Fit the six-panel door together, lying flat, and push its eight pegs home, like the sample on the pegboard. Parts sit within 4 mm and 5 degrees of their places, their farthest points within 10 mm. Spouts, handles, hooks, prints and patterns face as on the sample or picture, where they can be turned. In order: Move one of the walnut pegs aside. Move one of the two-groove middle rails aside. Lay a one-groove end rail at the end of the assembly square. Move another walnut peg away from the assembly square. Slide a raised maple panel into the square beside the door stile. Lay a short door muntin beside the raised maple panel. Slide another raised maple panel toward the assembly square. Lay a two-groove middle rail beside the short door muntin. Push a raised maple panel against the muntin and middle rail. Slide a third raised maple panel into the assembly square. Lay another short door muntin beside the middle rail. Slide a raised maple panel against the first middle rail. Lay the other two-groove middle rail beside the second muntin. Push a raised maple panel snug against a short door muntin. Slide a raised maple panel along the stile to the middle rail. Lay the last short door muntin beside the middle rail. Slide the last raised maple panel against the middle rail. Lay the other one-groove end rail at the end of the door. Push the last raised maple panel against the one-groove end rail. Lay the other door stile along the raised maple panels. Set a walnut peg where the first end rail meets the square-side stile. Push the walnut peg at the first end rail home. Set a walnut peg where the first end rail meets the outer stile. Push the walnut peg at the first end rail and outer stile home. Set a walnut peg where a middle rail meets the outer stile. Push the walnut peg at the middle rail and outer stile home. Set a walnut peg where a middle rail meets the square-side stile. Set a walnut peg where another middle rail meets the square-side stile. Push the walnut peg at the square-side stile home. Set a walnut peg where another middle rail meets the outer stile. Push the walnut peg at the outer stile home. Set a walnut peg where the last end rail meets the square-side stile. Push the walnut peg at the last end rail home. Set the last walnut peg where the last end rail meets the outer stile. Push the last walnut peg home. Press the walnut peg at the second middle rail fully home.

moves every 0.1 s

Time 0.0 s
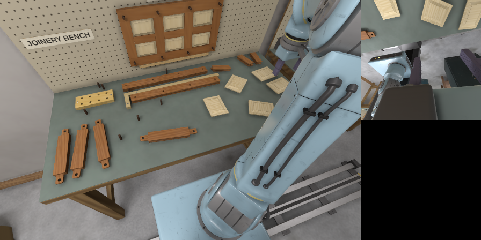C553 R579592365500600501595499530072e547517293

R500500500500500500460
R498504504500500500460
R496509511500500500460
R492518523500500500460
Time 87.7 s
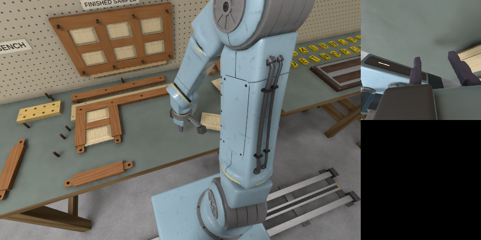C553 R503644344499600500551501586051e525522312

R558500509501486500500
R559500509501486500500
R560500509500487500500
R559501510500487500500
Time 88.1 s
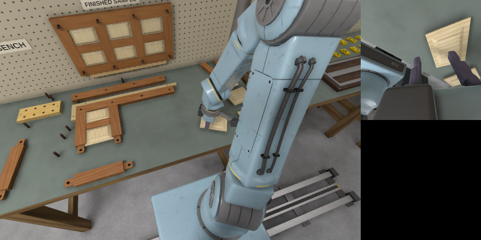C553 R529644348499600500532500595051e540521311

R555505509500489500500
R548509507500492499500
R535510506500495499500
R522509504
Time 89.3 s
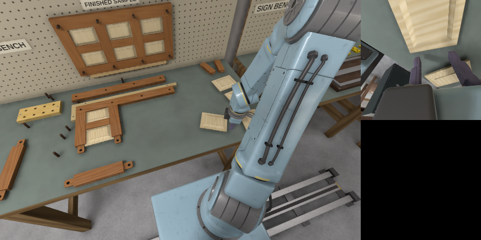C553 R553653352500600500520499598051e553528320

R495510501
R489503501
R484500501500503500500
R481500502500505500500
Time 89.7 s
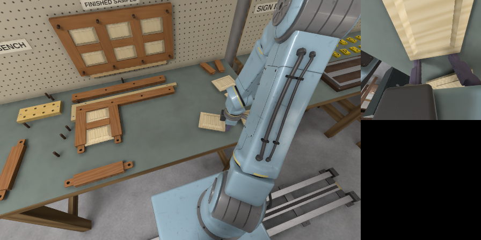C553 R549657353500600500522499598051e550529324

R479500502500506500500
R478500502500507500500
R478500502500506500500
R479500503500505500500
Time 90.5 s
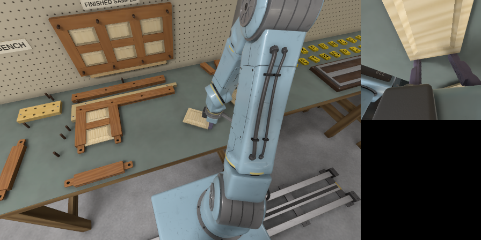C553 R531656356500600500536499593051e537529327

R482500506500501500500
R482500506500501500500
R483500506
R482500507
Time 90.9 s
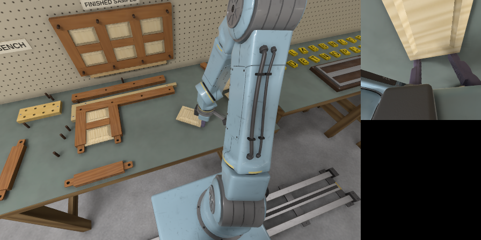C553 R523656358501600500537499593051e532530328

R481500508
R480500509500499500500
R478500510500497500500
R476500511500496500500
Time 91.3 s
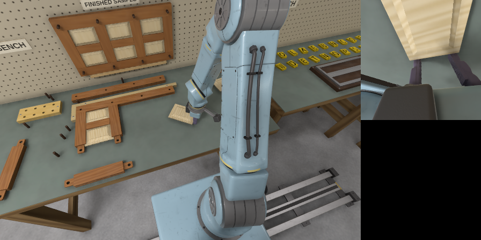C553 R514656362501600500535499594051e527532330

R476500511500496500500
R478501511500495500500
R483500508500496500500
R486500507500496501500
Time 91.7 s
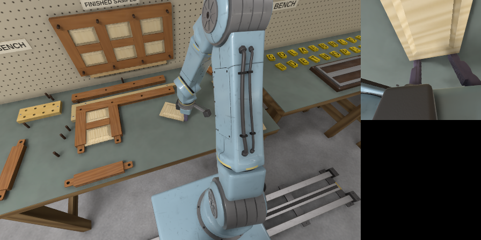C553 R505656367501600500529500596051e522534332

R487500506500496501500
R486501507500495500500
R481500508500493500500
R476500510500491500500
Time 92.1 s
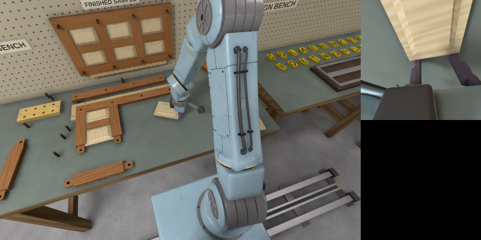C553 R498656370500600500521500598051e520535334

R471500512500488500500
R466500512500485500500
R462500512500483500500
R460500510500481500500
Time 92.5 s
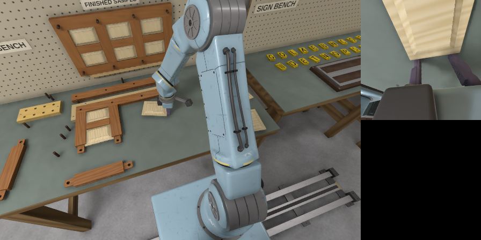C553 R484656375501600500500500600051e514540338

R458500507500480500500
R459500504500481500500
R465500500500486501500
R472500498501491501500
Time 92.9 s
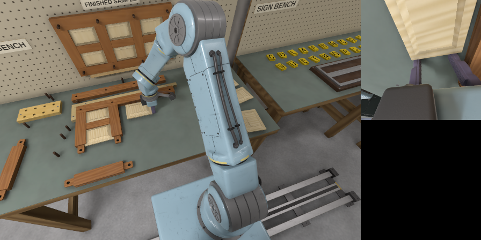C553 R466656377500600500473500596051e506544341

R479500496
R483500495500499500500
R491500497
hold
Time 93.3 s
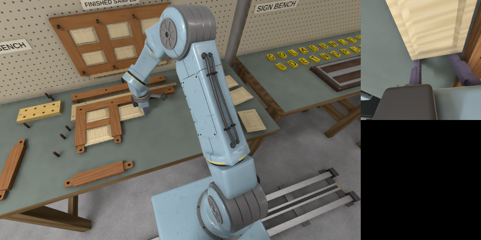C553 R459656376500600500469500595051e502546340

hold
hold
hold
R502491500
R503481501
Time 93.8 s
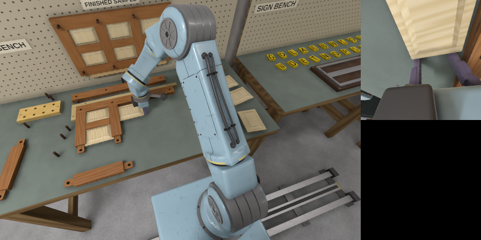C553 R459655376500600500469500595051e503545339

R505473504500502500500
R508472508500505501500
R519480517500511502500
R530492527499517502500
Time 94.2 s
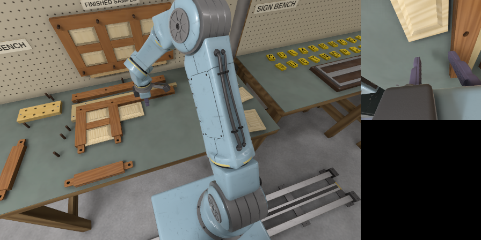C553 R464644380499600501478499597051e509540337

R538499537499522503500
R542501541500525504500
R544501542500526504500
R544500542500526504500
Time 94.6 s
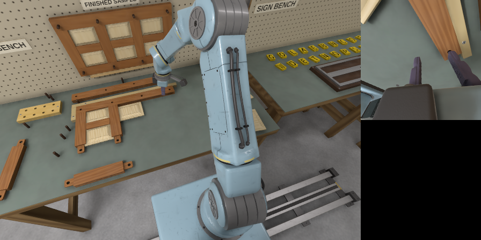C553 R482644397494600501514500599051e519542342

R544500542501525504500
R545500542502526503500
R545501542502526503500
R545500543502526503500
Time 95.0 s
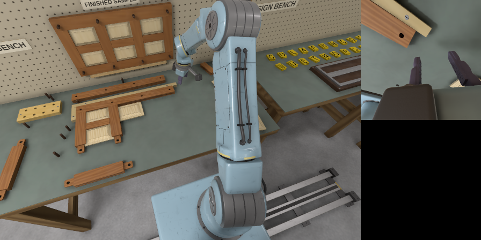C553 R500644413490599506547500588051e528547348

R545500543502525503500
R544500543503526503500
R545501543503526502500
R545501543503525502500
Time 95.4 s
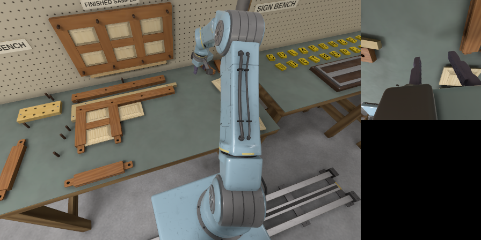C553 R520644432489598514578500563051e535556355

R545501543504525502500
R546501542504525501500
R543504539503522501500
R538507536503517501500
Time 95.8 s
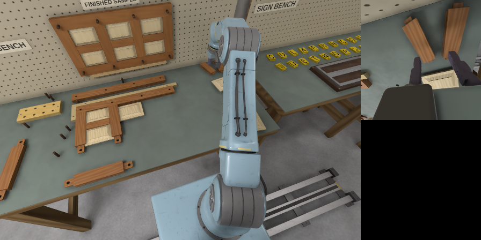C553 R540644450493597522595500530051e540570363

R529510527502511500500
R517510516
R507506507
hold
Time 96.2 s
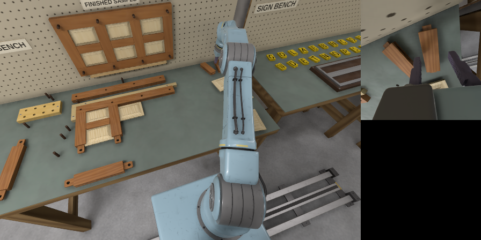C553 R551648460496597524598500517051e543582368

hold
hold
R499506500
R499512499
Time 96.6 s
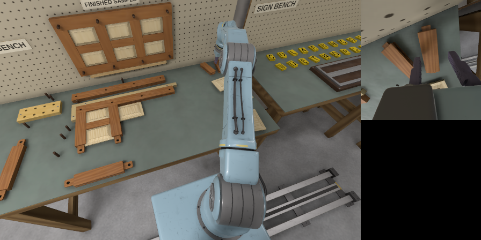C553 R551649460496597525598500517051e543582368

R501513499
R502509500
R502505500
hold
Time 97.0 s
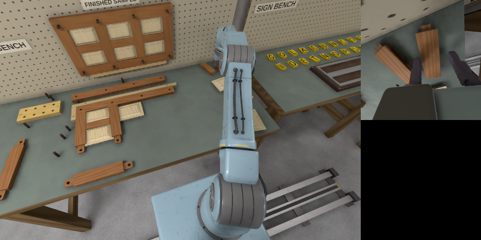C553 R551653460496597524598500518051e544584369

hold
hold
R500500500500500500460
R500500500500500500460
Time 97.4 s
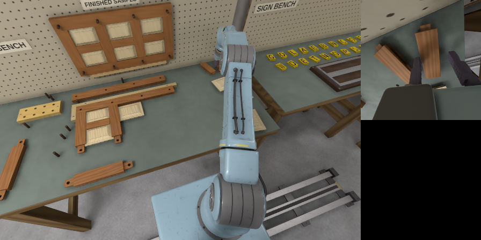C553 R551653460496597525598500518048e544584369

R500500500500500500460
R500500500500500500460
R500500500500500500466
hold
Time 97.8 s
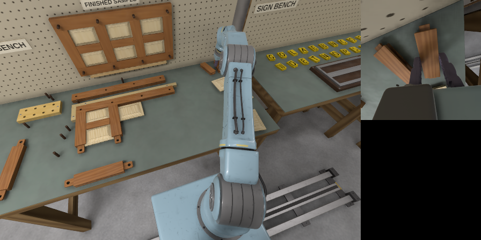C553 R551653460496597525598500518033e544584369

hold
hold
R500491500
R499481499
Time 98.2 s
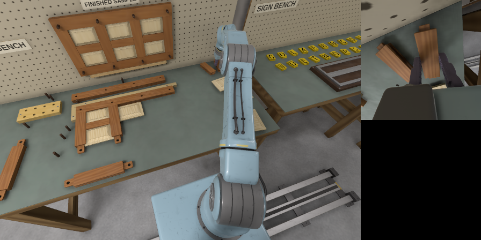C553 R551651460496597525598500517033e544583368

R494473495500497500500
R488473488500493500500
R478481478500488500500
R468492469500484500500
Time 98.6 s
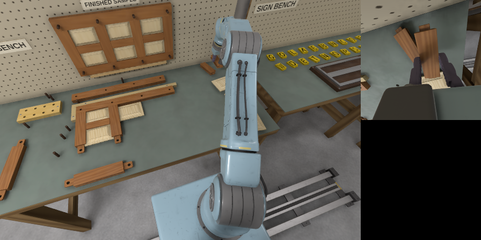C553 R544642453493597524595500531033e542571364

R462498462500481500500
R458499458500479500500
R455499455499477500500
R454500454499477500500
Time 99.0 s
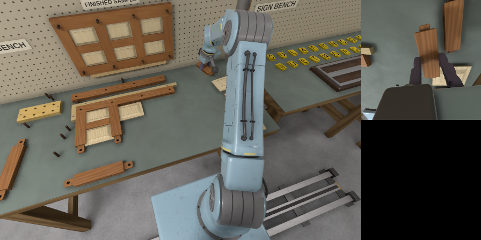C553 R528641437487597521583499556033e539554354

R455500455500477500500
R456499455500477501500
R456500455499477500500
R457500455499477500500
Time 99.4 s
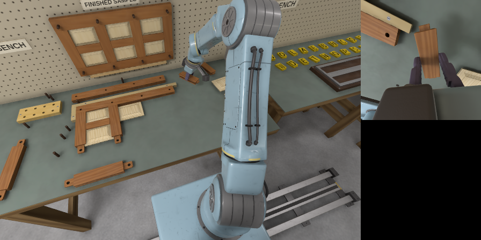C553 R508641417480597515559499581033e536544345

R456500455500477500500
R457500456500477500500
R456500454499477500500
R456499455499477500500
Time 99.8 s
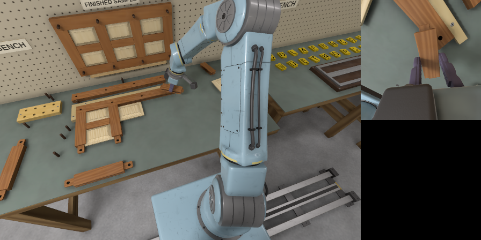C553 R486641395476597506523500597033e531539340

R456499455500477500500
R457500456500478500500
R457500455500478500500
R457500455500477500500
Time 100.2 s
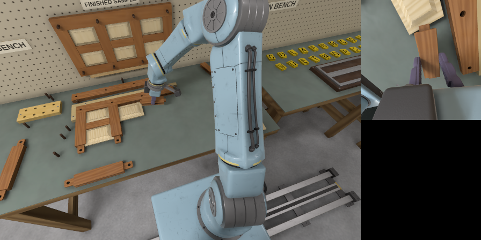C553 R466641375476597498488499599033e523536336

R459504457499480501500
R462510460499486501500
R471513470500492500500
R481512480
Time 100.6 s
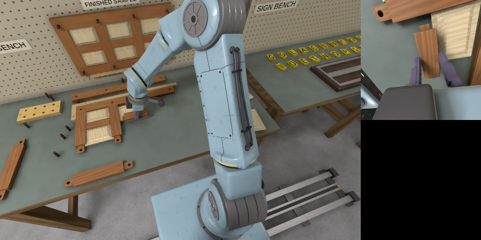C553 R452646360477597493470500595033e514537335

R490508491500499500500
R497503497
hold
hold
hold
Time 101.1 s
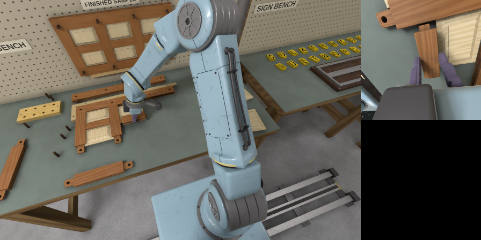C553 R450647358477597493469500595033e511538335

hold
R500506501
R500513501
R500516501501500500500
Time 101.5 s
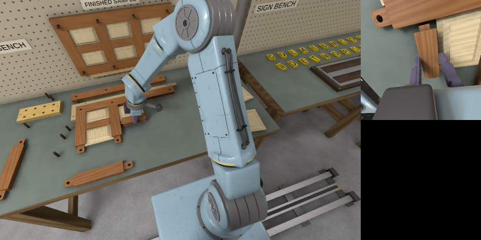C553 R450651359477597493469500595033e510540337

R499515500
R494509502
R490503506
R490500510
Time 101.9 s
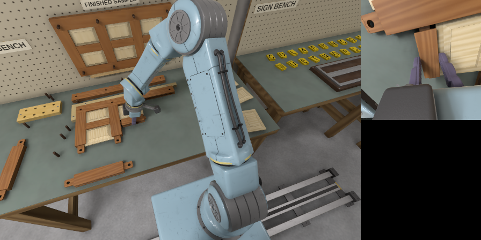C553 R447654361477597494469499595033e507543339

R492500512
R495500510
R498500504500501501500
hold
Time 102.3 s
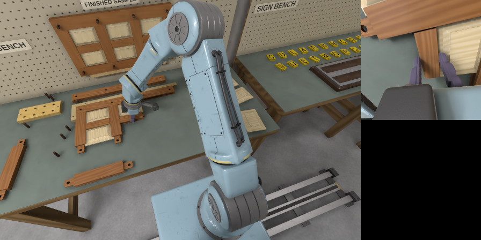C553 R446654364476597494469499595033e506544340

hold
hold
R500500500500500500510
R500500500500500500506
hold
